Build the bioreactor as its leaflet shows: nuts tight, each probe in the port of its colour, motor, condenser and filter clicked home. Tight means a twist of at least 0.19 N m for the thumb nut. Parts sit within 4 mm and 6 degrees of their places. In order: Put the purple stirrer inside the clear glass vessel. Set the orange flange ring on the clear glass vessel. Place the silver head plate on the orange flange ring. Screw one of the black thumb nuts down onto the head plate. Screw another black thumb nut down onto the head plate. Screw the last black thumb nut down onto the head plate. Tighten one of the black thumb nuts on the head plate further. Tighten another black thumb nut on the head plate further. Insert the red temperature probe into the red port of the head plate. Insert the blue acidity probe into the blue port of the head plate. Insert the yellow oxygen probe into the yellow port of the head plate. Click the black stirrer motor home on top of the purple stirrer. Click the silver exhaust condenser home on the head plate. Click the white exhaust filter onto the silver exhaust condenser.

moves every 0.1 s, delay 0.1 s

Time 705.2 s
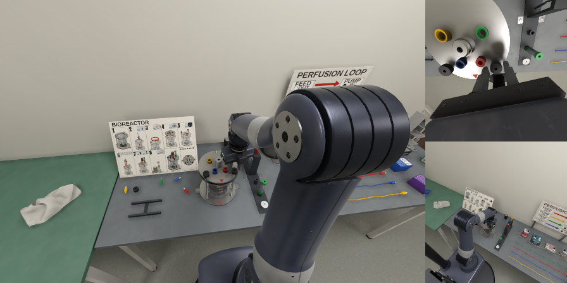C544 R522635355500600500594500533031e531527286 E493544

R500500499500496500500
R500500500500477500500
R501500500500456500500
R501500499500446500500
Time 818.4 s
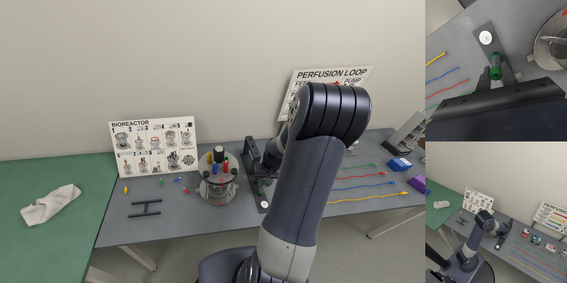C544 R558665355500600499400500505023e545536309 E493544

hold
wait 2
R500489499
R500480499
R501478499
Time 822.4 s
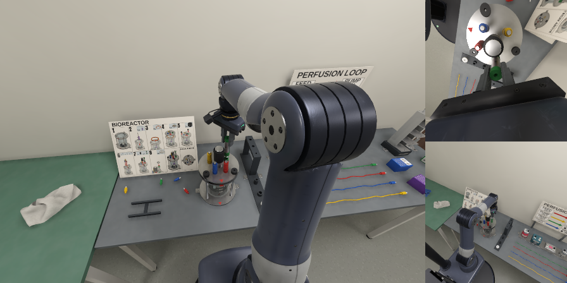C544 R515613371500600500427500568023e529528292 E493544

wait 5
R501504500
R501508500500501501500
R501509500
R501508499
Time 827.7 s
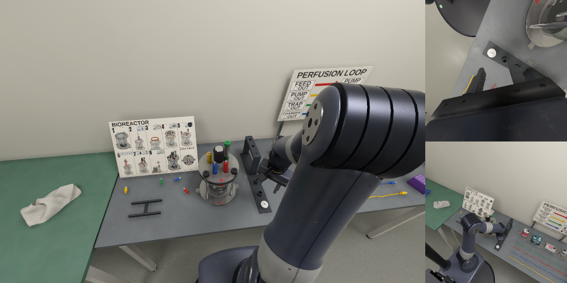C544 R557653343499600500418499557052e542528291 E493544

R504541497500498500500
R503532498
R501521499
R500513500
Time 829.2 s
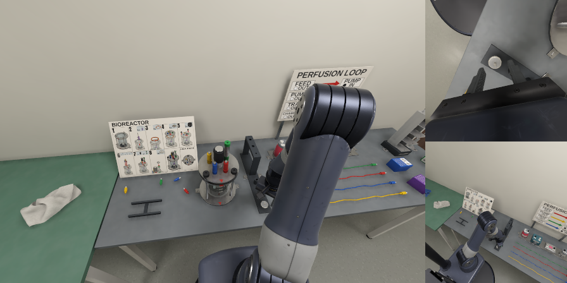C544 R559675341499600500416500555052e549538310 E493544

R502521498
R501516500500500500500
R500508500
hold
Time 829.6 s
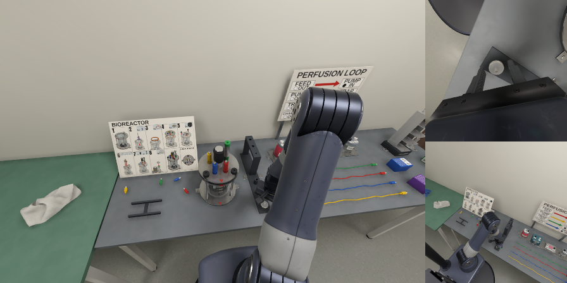C544 R560683340500600500416500555052e552543317 E493544

hold
R500500499500500500460
R500500499500500500460
R500500500500500500460
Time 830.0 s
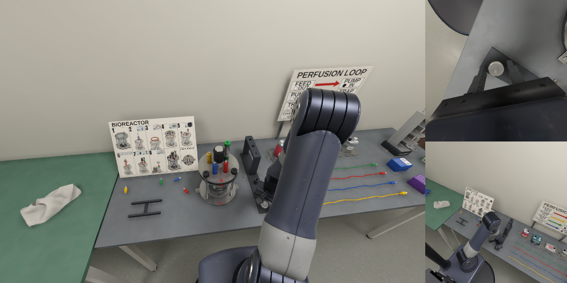C544 R560684340500600500416500555044e552543318 E493544

R500499500500500500461
hold
hold
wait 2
R500489499
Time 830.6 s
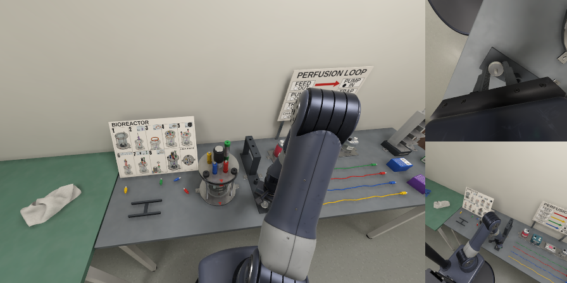C544 R560683340500600500416500555031e552543318 E493544

R500480499
R500479499
R500484500
R500491500
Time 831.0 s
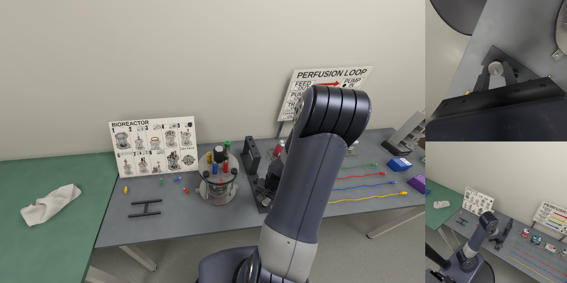C544 R560677340500600500416500555031e550539312 E493544

hold
hold
hold
hold
R496488503
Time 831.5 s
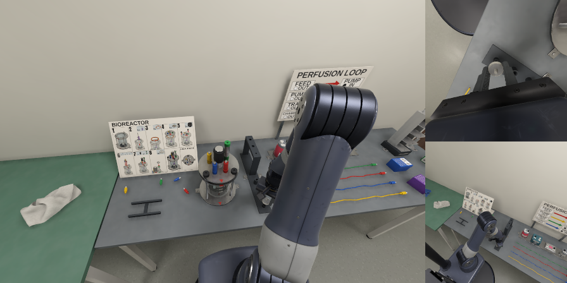C544 R560675340500600500416500555031e549537310 E493544

R490476507
R484465510
R479459513
R476455515
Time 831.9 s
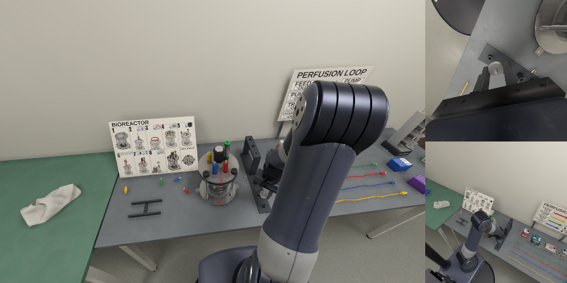C544 R555663344500600500416500555031e544533303 E493544

R476454516
R476454516
R475454516
R475454517
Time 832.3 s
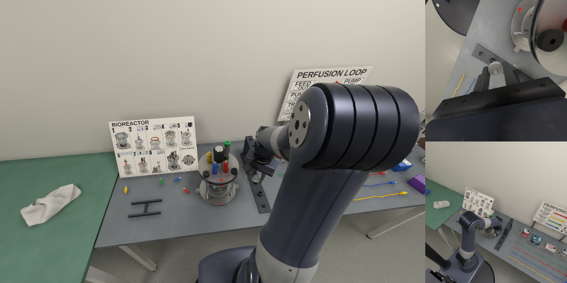C544 R542640352500600500416500555031e536527287 E493544

R474454518
R474455518
R474457518
R473457518
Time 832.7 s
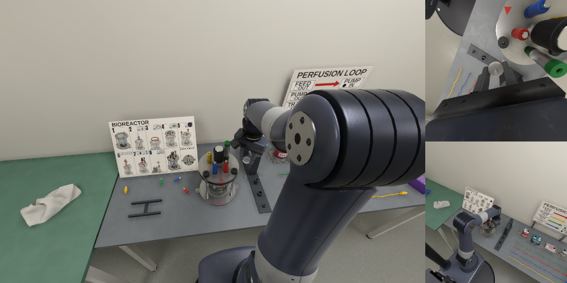C544 R531620360500600500416500555031e533526283 E493544

R472459519
R472464519
R474472518
R480487514
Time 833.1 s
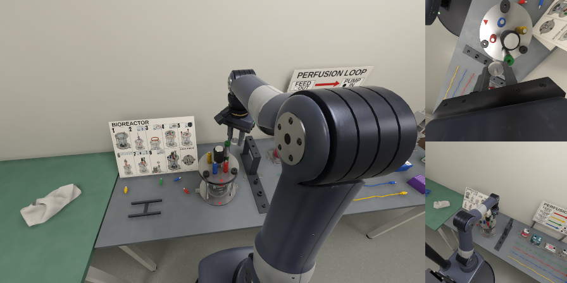C544 R520606368500600500416500555031e532526285 E493544

R487501509
R494507504
R498506501
hold
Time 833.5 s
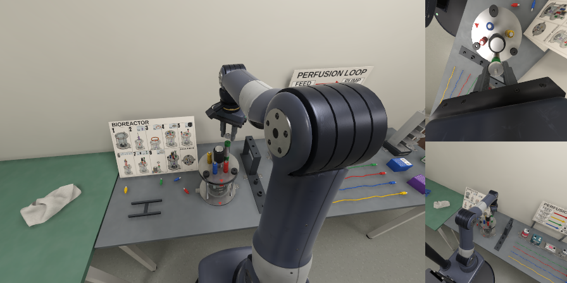C544 R515606371500600500416500555031e530528289 E493544

hold
hold
hold
R501500500
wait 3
R501504499
R501508499
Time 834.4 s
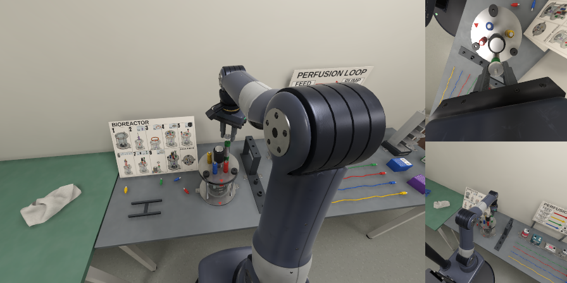C544 R515607371500600500416500555031e530528290 E493544

R501509500
R501508500
R501507500
R501507499
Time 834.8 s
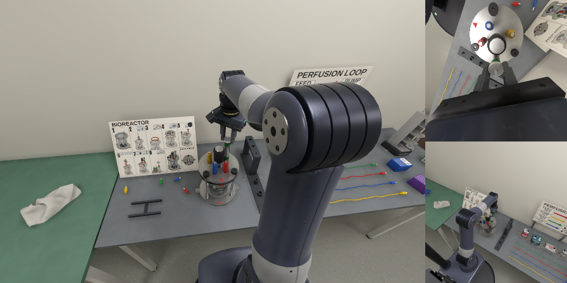C544 R515610371500600500416500555031e529528291 E493544

hold
hold
R500500500
hold
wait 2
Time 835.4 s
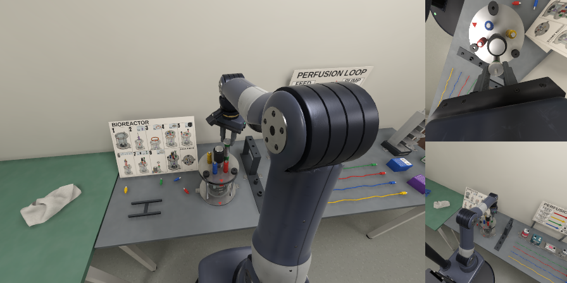C544 R515612371500600500416500555031e529528291 E493544

R501504499
R501507499
R500511500
R500513500
R500514500
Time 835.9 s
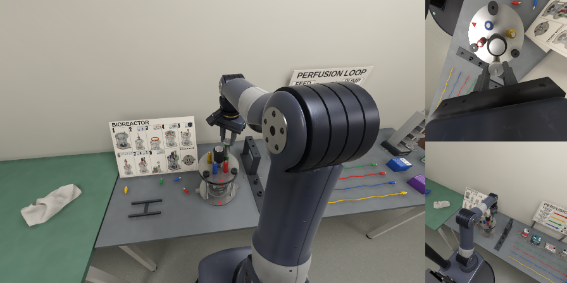C544 R515612372500600501416499555031e529528292 E493544

hold
hold
R500509500
R500504500
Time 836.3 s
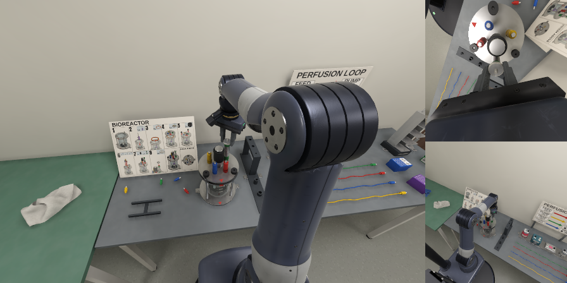C543 R515613372500600501416500555031e529528292 E493544

R500500500
R500497500
R500496500
hold
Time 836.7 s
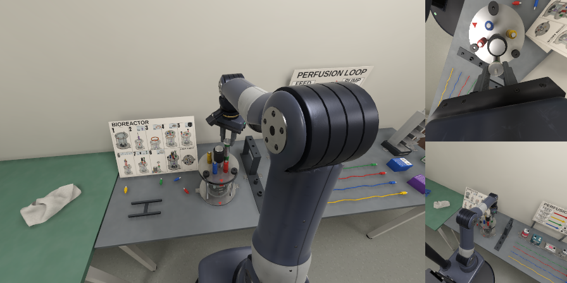C544 R515612371500600500416500555031e529528291 E493544

hold
R500496500500500500512
hold
hold
hold
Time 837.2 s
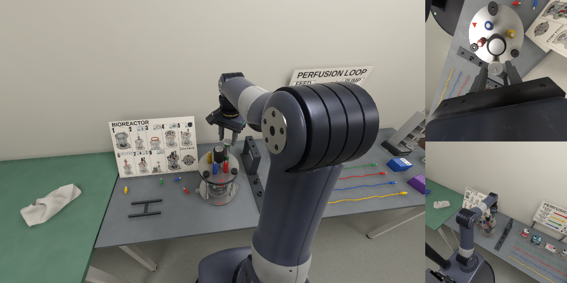C544 R515612371500600500416500555043e529528291 E493544

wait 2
R501490499
R502479498500500500537
R505473492
R510474484
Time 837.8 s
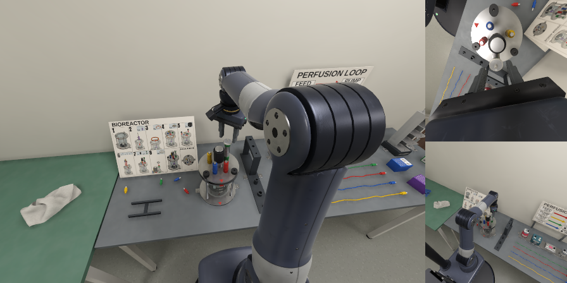C544 R515606371500600500416500555050e530528290 E493544

R517477474
R522480465
R525484460
R525488460
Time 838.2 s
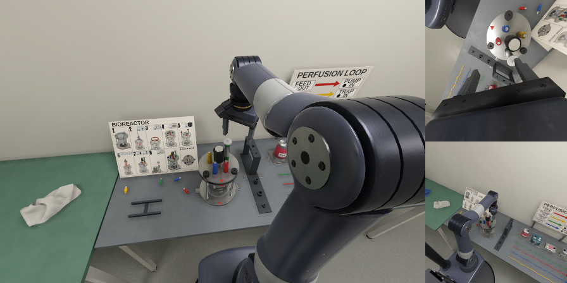C544 R523596359500600500416500555080e533525277 E493544

R522493464
R519496470
R514499478
R510501485
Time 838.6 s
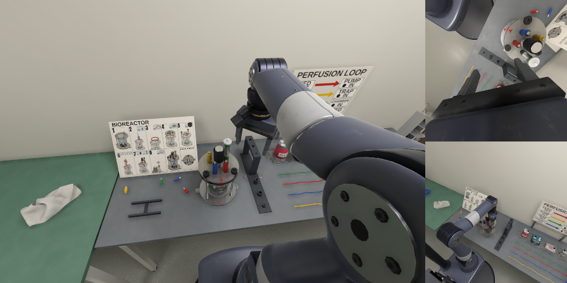C544 R532593344500600500416500555080e535524261 E493544

R506502491
R503502496
hold
hold
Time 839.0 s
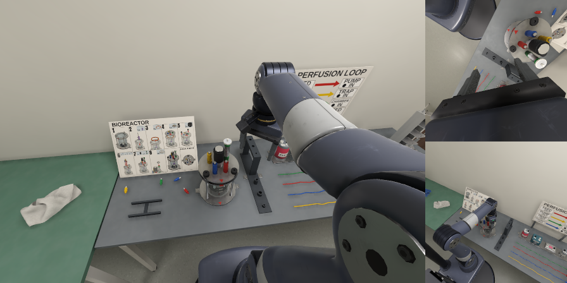C544 R534594341500600500416500555080e534524257 E493544

hold
hold
hold
hold
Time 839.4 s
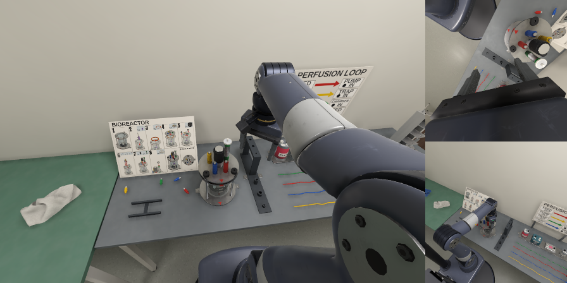C544 R534594341500600500416500555080e534524257 E493544

hold
hold
hold
hold
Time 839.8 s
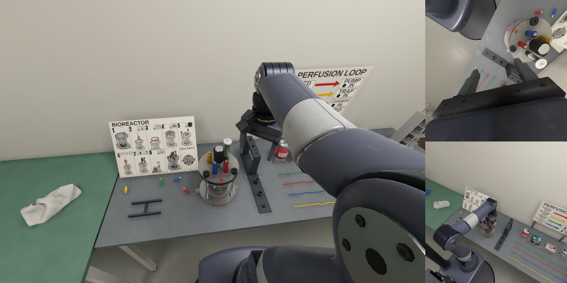C544 R534594341500600500416500555080e534524257 E493544

done
